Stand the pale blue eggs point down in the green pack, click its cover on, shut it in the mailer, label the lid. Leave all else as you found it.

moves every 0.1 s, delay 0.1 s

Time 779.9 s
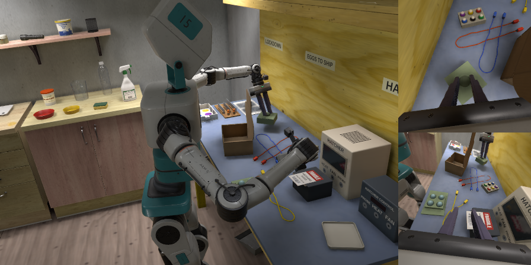C526 R571676527505569572599485508039e506645439 L584692695522591465419497441032e502627685

R542485481491514492500 L530478465500494501500
R537485480492513493500 L523478459500494501500
R526488484494510495500 L515478454500493501500
R516492489497506497500 L508479451500493501500e492489505
R507496494499503498500 L501481450499494501500e491489505
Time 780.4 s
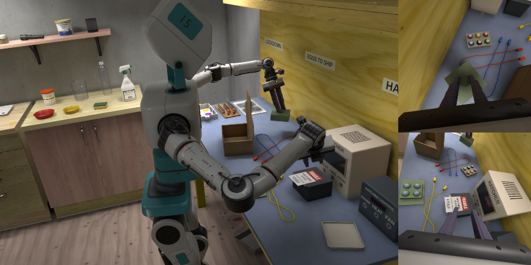C526 R588669518526576560596475491039e510640440 L594680671523592469428495431032e504621684

L497483450499494501500e492490504
R500501500 L493485449499493501500
L490486448499493501500
L487488448499494501500
L485490448500494501500
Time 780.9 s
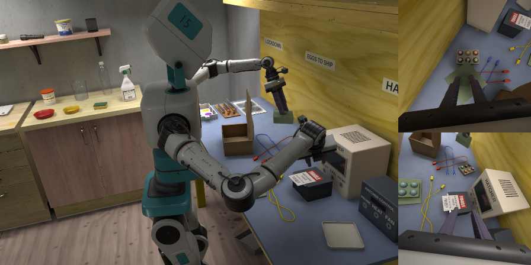C526 R589669517527576559596474490039e510640440 L590673646526592472436495423032e501617685

L483492449500493500500
L481495449500493500500
L479497450500494500500e508492494
L478498450500494500500e510490492
L477501450499494500500
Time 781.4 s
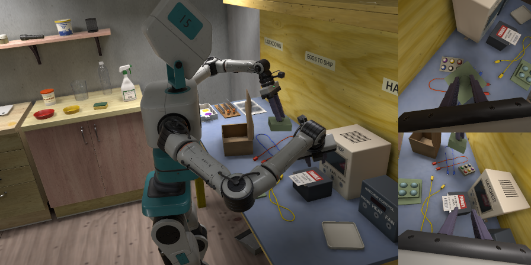C526 R589669517527576559596474490039e510640440 L579669618530593476446496416032e503614684

L476504451500493500500
L476506452500493499500
L475509453500494499500
L474513454500494499500
L474516456500493499500e527494470
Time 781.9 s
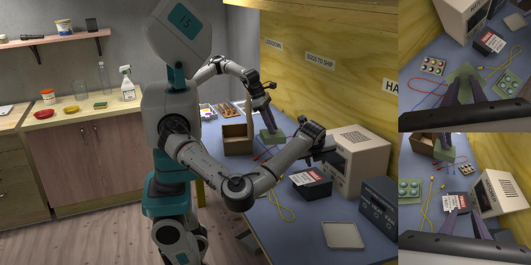C526 R589669517527576559596474490039e510640440 L565673591534592481457497410032e513610675

L474520457500493499500e528496467
L475524459500494498500
L476527463500494498500
L478527469500494498500
L483522477500496499500
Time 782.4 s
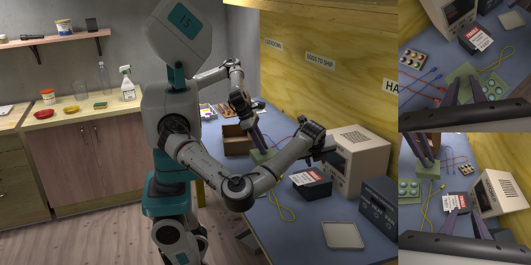C526 R589669517527576559596474490039e510640440 L549687568540591487469500405032e530612650

L490514485500497499500
L496507493
hold
hold
hold
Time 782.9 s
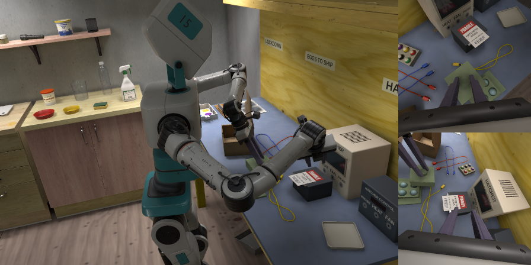C526 R589669517527576559596474490039e510640440 L547691564541590488471500404032e533615644

hold
L495500495
L489501490
L481502482e507498476
L474502476
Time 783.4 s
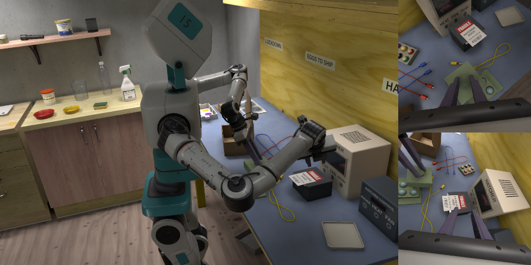C526 R589669517527576559596474490039e510640440 L542692559541590488471500404032e535615638

L474504475
L477508478
L485515486
L493520493
L498520498499501501500
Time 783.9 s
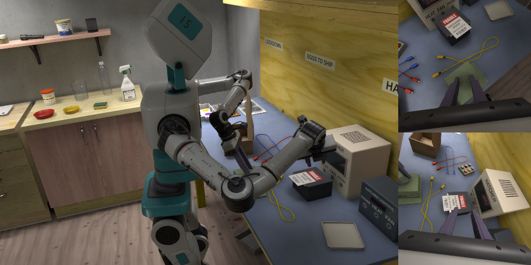C526 R589669517527576559596474490039e510640440 L531697550541590488471501404032e537618624

L499518500
L500516500
L500513500
L500511500
L500510500
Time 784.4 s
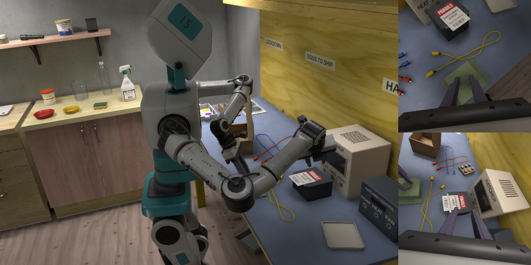C526 R589669517527576559596474490039e510640440 L531705550541591487471500404032e537624623

L500512500
L500513500
hold
hold
L500509500
L500504500e500497499
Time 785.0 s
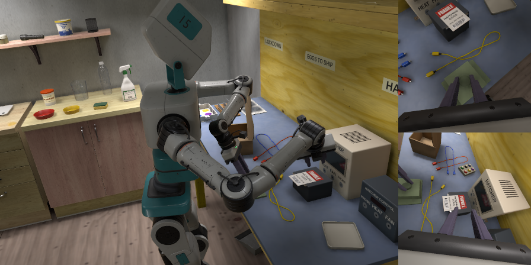C526 R589669518527576559596474490039e510640440 L531705550542590487471500404032e537625623

L500494500501501501500
L501483501501502501500
L507473503500502500500
L513470506500503500500
L522470510500505500500
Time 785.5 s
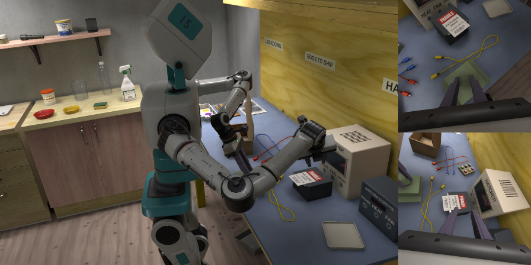C526 R589669517527576559596474490039e510640440 L533697551540591486468500405032e537619625

L530470513500506500500
L535470515499508500500
L537470516499510500500
L538470517500510499500e486486533
L537470517500510498500e486487527
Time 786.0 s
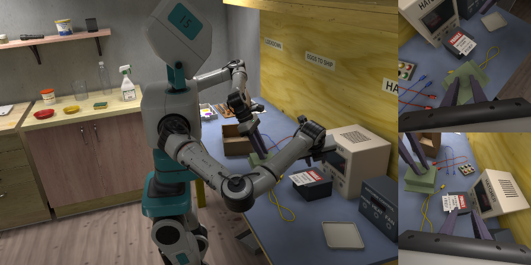C526 R589669517527576559596474490039e510640440 L551680558537591480454499411032e532610644

L535472516500509498500
L532475514500508499500
L524481510500506499500
L515488507500504499500
L507494503
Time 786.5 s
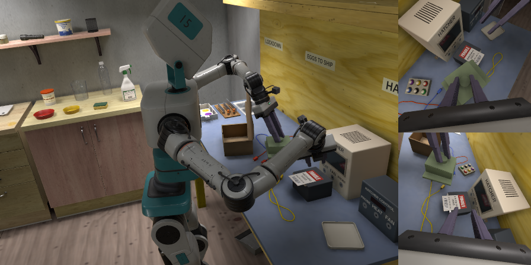C526 R589669517527576559596474490039e510640440 L568667565535590474441500419032e526606656

hold
hold
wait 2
B499500496
B498500488
B497500479
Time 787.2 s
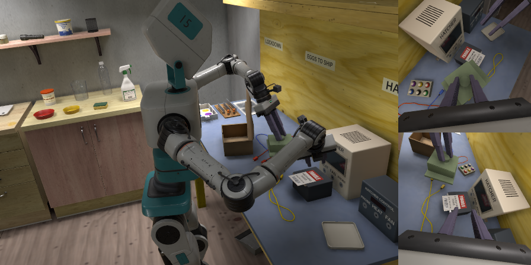C526 R589669517527576559596474489039e509640439 L569666565535590474440500420032e527606655

B497500471
R500500499 B496500464
R500500499 B494500456
R499500499 L500500499 B493500449
R499500499500501500500 B493501443
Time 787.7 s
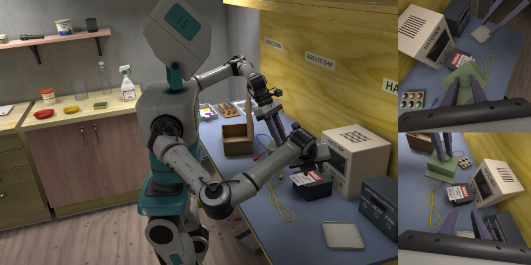C526 R580669500534576555594474478039e492640433 L566667550532590470431500427032e535606645

B492501437
R500500500 L500499500500501500500 B492501432
B491500428
R499500500 B490500425
R499500500 B490501422
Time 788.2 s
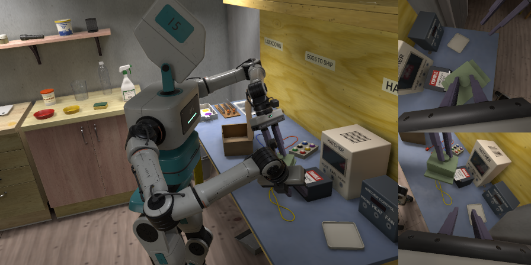C526 R557669470547576545585474454039e454640427 L556666522523590463415500447032e550606621

B490501420
L500500500 B490501420
B490501420
B490501421
B490500422
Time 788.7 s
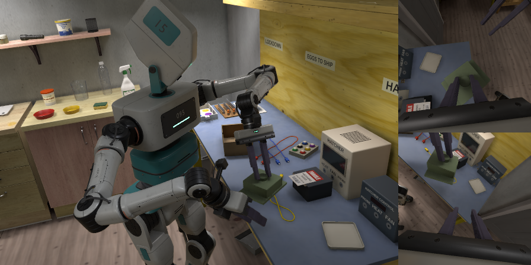C526 R519669442559576528567474431039e408640432 L534666491511590458403500476032e558606588

B491500425
B491501429
B492501433
B492501438
B493500444
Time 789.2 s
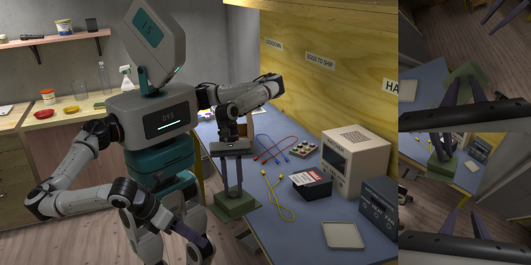C526 R478669427564576511545474415039e368640449 L506666471498590456400500504032e557606557

R501500500 B494500450
L501499501 B495500457
B495500465
R501500501 B496500473
B498500481
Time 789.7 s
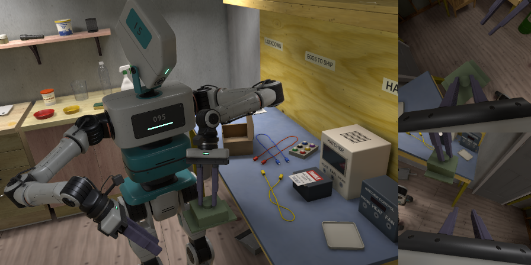C526 R450669424565576499529474408039e346640466 L486666462490590457403500522032e551606538

L501500500 B499500489
R502501500500499501500 B498500499
R501500500 B490500511
R500499500500500500500 B478500525
R500498502 L500499503499499500500 B465499539
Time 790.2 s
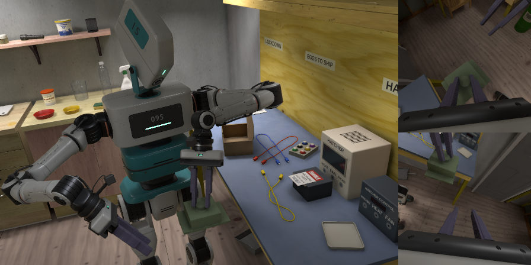C526 R446670426565576498527474407039e344640470 L482667463489590458403500525032e550606537

L500498503 B454498550
R501499502 L501499502 B446497559
B441496565
L500499501 B439496568
B440496568
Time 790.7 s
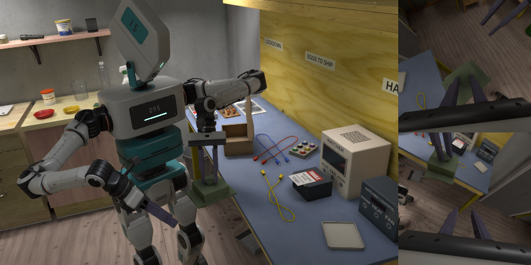C526 R462669455564576511545474414039e353640477 L490667498498590456400500504032e542606584

B444497564
B450497557
B458498547
B468499535
R500501498 L500500498 B481499522
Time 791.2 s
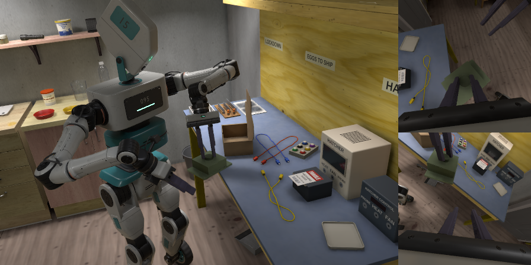C526 R473669493559576526564474428039e362640488 L490666542509590456402500480032e518606640

R500501498 B493500509
R500502497 L501501497 B500500507
B502500516
B501500529
R501499502 B500500539
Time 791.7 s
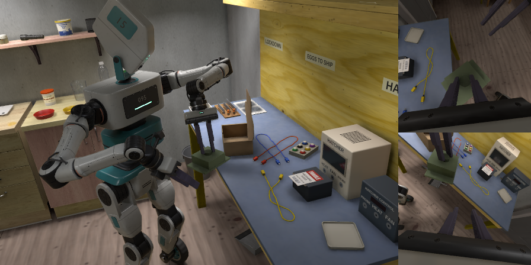C526 R476670498558576529568474431039e366640488 L491666548511590457403500475032e515606645

B499500549
L500500501 B499500558
B499500565
B500500570
R500500501 B500500574
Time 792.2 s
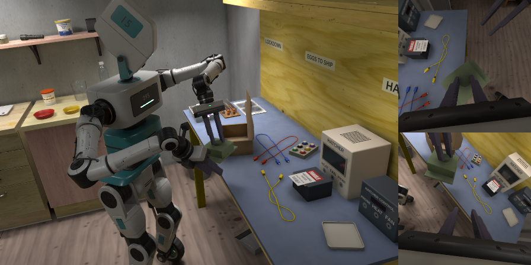C526 R499669517551576540580474446039e393640485 L503666569519590460410500456032e508606669

B500500576
B500500576
R500499500 L500499501 B500500574
B500500571
B500500567
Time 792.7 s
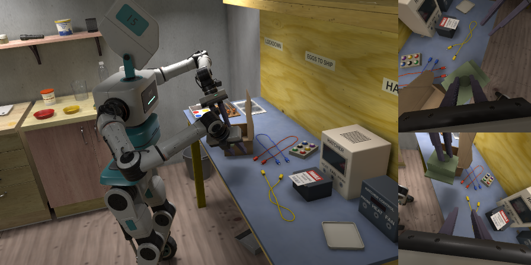C526 R526669555536576554593474474039e438640492 L514666606531590468428500430032e484606705

B500500561
B500500553
L500500499 B500500543
R500500499 B500500533
L500500499 B500500523
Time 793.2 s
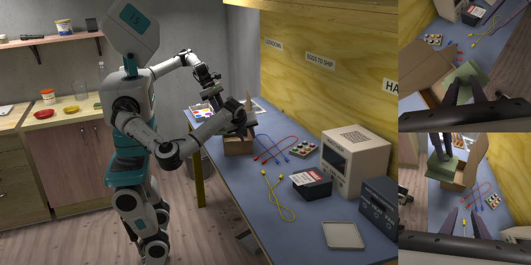C526 R536669582525576560596474492039e459640502 L514666629536590475443500418032e469606718

R500500498 L500500499 B500500512
R499500498
hold
L500499499
hold
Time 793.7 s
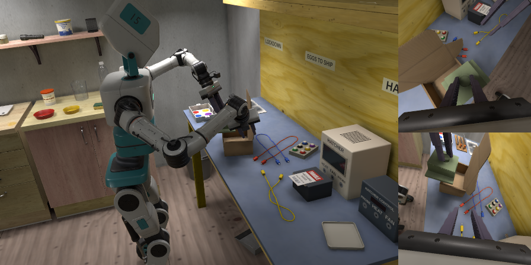C526 R537669587523576561597474496039e464640504 L513667634537590477447500415032e464606721

hold
L501500501
L504503505
L509507511
L518513520
L525518527500499500500
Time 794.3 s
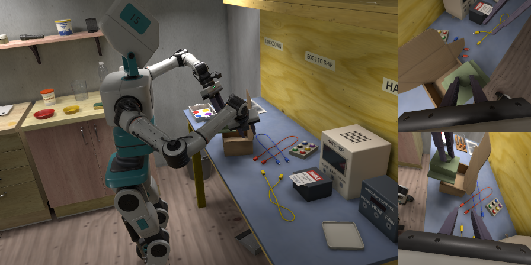C526 R537669587523576561597474496039e464640504 L516668636538590477447500415032e464608722

L527520530
L525519529500499500500
L520514522
L513508514
L506504507
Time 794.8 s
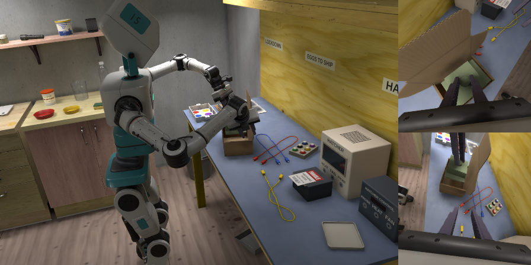C526 R537669588523576561597474497039e464640504 L529678650537590477448499415032e461615728

hold
hold
hold
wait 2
L500499499
hold
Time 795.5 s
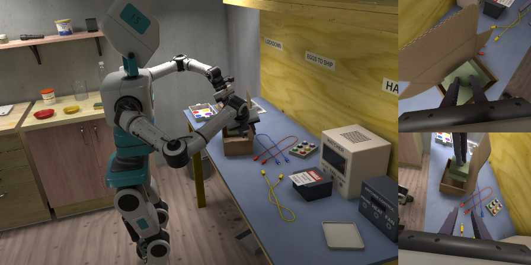C526 R537669588523576561597474497039e464640504 L531679652538590477448500415032e461616728

L500499500
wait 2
L500508500
L500518500
L500528500
L499534499e501513500
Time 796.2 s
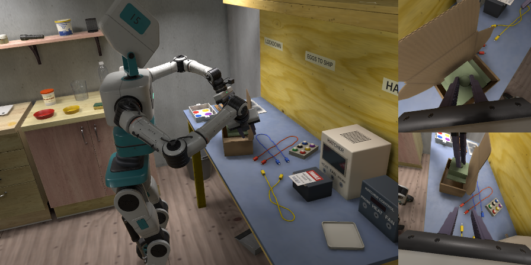C526 R537669588523576561597474497039e464640504 L531684652538590477448500415032e462619728

L499536500500499500500e503513497
L500534500
L500527500
L500519500500500500514
L500512500
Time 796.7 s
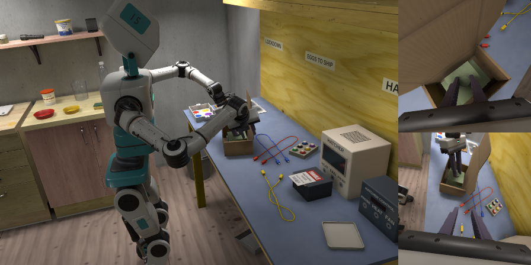C526 R537669588523576561597474497039e464640504 L531701652538590477449500414032e462625727

L500507500
L500503500
hold
hold
hold
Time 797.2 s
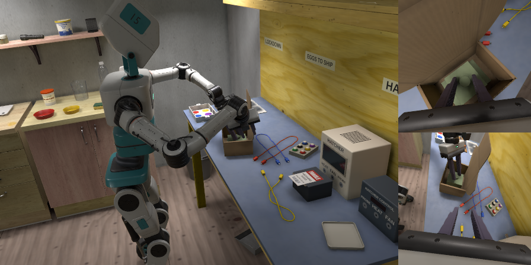C526 R537669587523576561597474497039e464640504 L531704652538590477449500414046e463627727

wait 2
R504500508 L500495500500501500500
R508500518500499500500 L500488500500502499500
R514500529 L500478501500503499500
R517500536500499500500 L500471503501504500494
R515500532 L501467507501506499500
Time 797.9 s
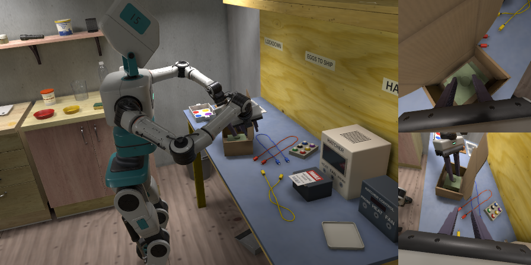C526 R542669597521576561597475498039e469641510 L531697652538590476446501416046e462625728

R510501522500499499500 L501467513501508499500
R505500510 L501469519502510499500
L501473524504512498500
R500500500 L501476526504515497500e486490513
R500500500 L501478526505516497500e487489511
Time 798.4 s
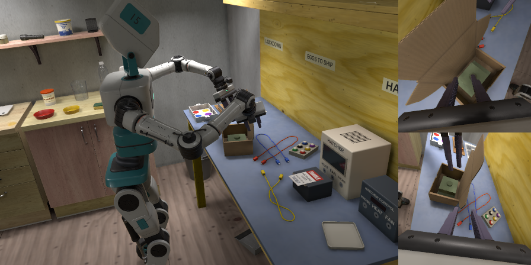C526 R546669605521576561597474499039e476641518 L531681662536589473431506428040e457618734

L501479526506516497500
L502479525506517498500
L503479525506517498500
L504480525507516498500
L505482525507516498500
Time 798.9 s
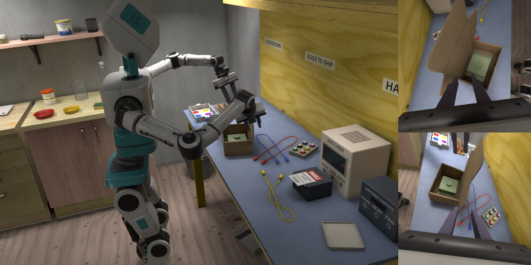C526 R546669605521576561596474499039e476641518 L533669676532591472412517455040e451614739

L507483524507516498500
L511486523508516498500
L515490521508516498500
L517495518508515499500
L518499514507514499500
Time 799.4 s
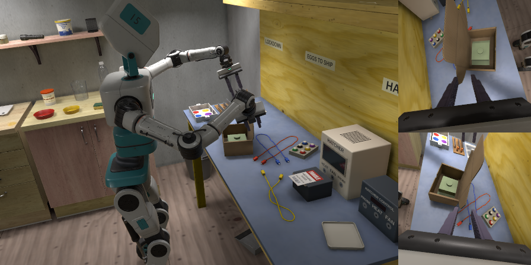C526 R546669605521576561596474499039e476641518 L539661688527593475404524486040e453611737

L515501508506510499500
L510502504504506499500
L505501502502503500500
hold
hold
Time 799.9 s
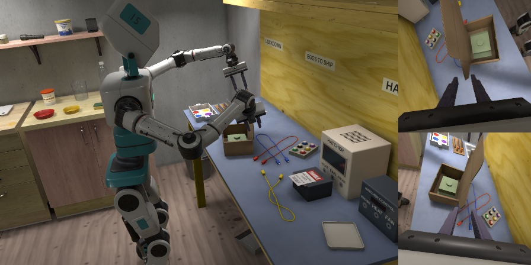C526 R546669605521576561596474499039e476641518 L545661692524595479403525501040e458611730

hold
R501503503 L501504499
R501507506 L502509498
R502512509 L503515497
R502516512 L504519496
R501516513 L503520496
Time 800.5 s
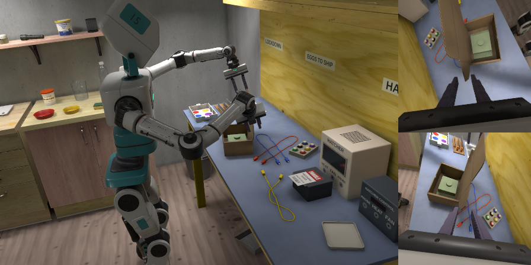C526 R546673608521576561597474499039e477643521 L546666691524595479403525501040e460613730

R498515512500501500500 L499519496
R492512508 L493514497500500499500
R487509506500500500460 L487510498500501499460
R488506503 L487506499
R491504502 L490505499
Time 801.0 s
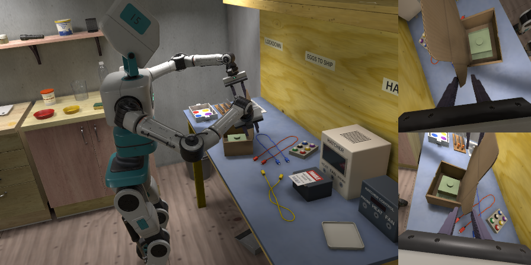C526 R544680613522576561597474498039e476646521 L543674689525594479404526502040e457616733

hold
L499501500500500501500
R500500500
L500500500
hold
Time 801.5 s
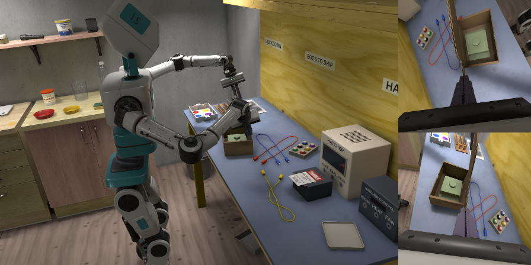C526 R541681613521576561597474498002e475646520 L541675689525595479403526502002e456617734

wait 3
L500500501
hold
hold
R498501500501503500500 L499501501499497500500
R497501500502506500500 L498501501498494500500
R495502500503510500500 L496502500497490500500
R493502500504514500500 L494502500496486500500
R491503501504516500500 L493502499496483500500e489496509
